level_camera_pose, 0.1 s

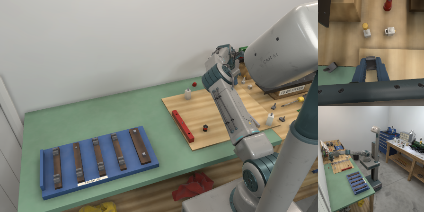R 401 807 1205, 40 90 19, 44 0 -90, 20. Camera 846, -1 63 78, 100 1 0
R600702551540590519544500410020

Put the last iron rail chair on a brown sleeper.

R593695547538590522549500413000
